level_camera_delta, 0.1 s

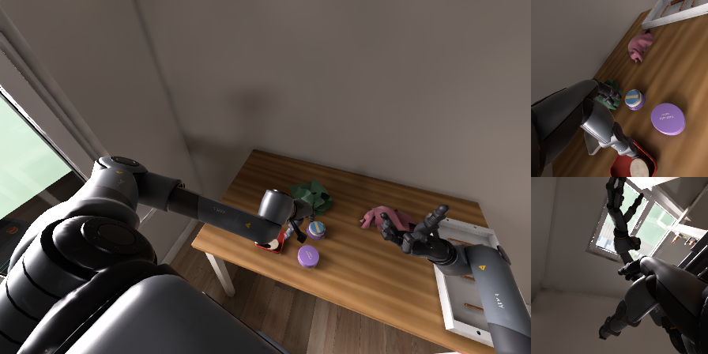R 337 396 253, -31 -93 18, -95 31 -6, 96, tips 17 -13 122, 29 106 124, 6 107 125, -13 40 67. L 111 603 346, -2 100 0, -74 -2 -67, 92, tips 17 8 123, 29 -101 125, 6 -101 124, -13 -40 67. Camera 720, 0 73 69, 100 0 0

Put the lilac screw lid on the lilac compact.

R499500500t500500500i500500500m500500500r500499500 L517523463500489500500t500500500i500500500m500500500r500500500
